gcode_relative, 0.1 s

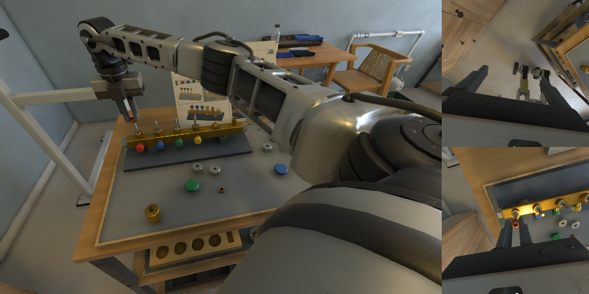R 599 -216 959, 0 0 -100, -57 -82 0, 15. L 364 275 1073, 0 0 -100, 0 -100 0, 110. Base. Head -47 43. Camera 97 -60 1270, 50 -53 -69, -73 -69 0

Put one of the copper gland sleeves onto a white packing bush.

T1 G91 G1 X-0.1 Y-0.1 Z-4.7 A0.0 B0.0 C0.0 S12.1
